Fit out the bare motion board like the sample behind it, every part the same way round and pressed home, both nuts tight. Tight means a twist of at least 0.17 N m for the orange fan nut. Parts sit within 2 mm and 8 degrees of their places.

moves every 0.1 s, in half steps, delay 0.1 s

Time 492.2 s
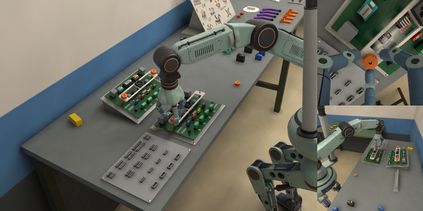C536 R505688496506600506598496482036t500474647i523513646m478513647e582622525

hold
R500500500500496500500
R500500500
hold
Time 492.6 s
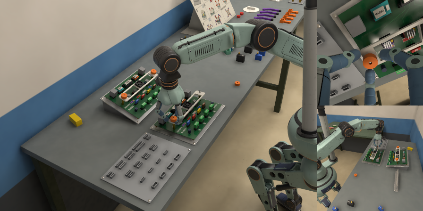C536 R505688496506600506600494501036t500474647i523513646m478513647e582622525

Rt500505500i496498500m505497500
R500500500500502500500
Rt500505500i496498500m505497500
R500500500500502500500t500505500i496498500m505497500
R500500500501504502500t500505500i496498500m505497500
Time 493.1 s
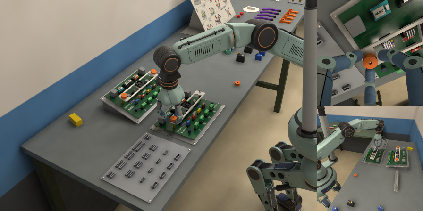C536 R505688496506600506600494501027t500479647i519511646m482510647e582622525

R500500500501510502500t500505500i496498500m505497500
R500500500501522502500t500500499i496498500m501500499
R500500500504558502500t500506497i493496496m509495495
R500500500505594503500t500516492i481489489m520487487
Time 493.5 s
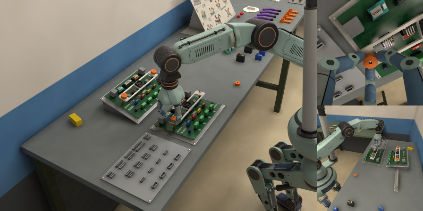C536 R505688496505600506600496491021t500481647i517509647m484510648e582621525

R500500500505610506500t500520490i476489485m524483484
R500500500505612506500i475492485m521481484
R501498502507614505500t500520489i472494484m520479484
R501498502507614505500t500523488i468496482m519474482
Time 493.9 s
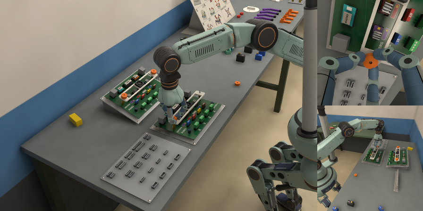C536 R504688496505600506566501425019t500483646i518502646m491514646e582622525

R502498499508614506500t500524486i467498481m519469479
R500498497508614506500t500525485i467501481m518465477
R496496495506614508500t501524485i470506484m515462477
R495494497505614506500t500523486i474499483m517472480
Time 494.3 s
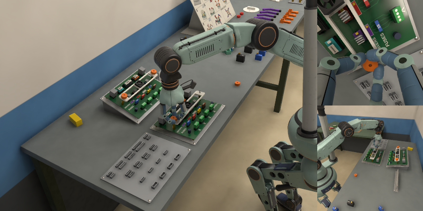C536 R505689497506600507486507401016t500485645i512493642m499519643e582621525

R492492496505616506500i478502486m514473482
R492492496506614508500m509474485
R492494496505614509500t500524487i477502487m501483496
R491496495505614509500m502487496
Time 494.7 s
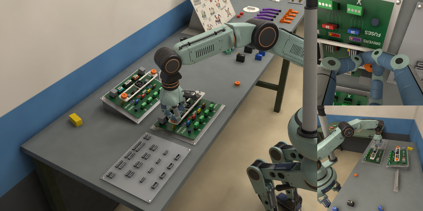C536 R506689497506600507422509438012t500487644i508489639m514506632e582621525

R489498493506616508500t500522487i477503487
R490500491506614508500t500523486i474503485m506488493
R488500489505614509500
R486500493506616508500
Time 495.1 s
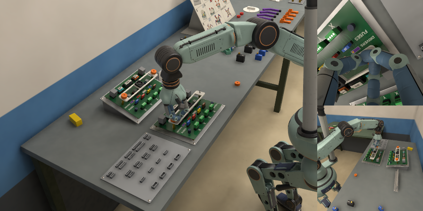C536 R506688497506600507404504529009t500490645i509487639m511501634e582621526

R483502496506616508500
R482502494505614509500
R482502500506614508500
R482502507508616509500
